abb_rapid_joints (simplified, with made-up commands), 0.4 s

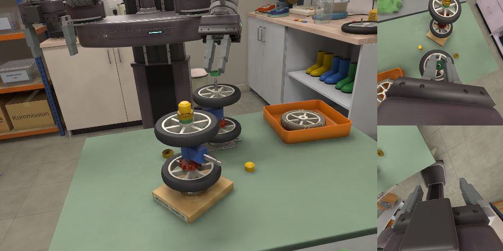R joints -6 3 24 119 0 34 7, 349 -156 261, 0 0 -100, 0 -100 0, 94. L joints 30 -4 53 119 125 33 14, 393 266 210, 63 -15 -76, -23 -97 0, 23. Torso joints 782. Camera 1057 308 394, -88 -16 -45, -13 99 -9
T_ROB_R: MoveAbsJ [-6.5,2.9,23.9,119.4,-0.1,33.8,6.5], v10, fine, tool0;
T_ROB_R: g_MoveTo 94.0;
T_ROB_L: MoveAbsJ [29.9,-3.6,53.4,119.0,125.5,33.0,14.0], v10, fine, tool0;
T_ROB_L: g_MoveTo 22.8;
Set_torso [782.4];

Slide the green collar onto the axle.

T_ROB_R: MoveAbsJ [-6.5,2.9,23.9,119.4,-0.1,33.8,6.6], v10, fine, tool0;
T_ROB_L: MoveAbsJ [29.9,-3.2,54.7,118.0,126.6,33.4,12.8], v20, fine, tool0;
T_ROB_L: g_MoveTo 10.2;
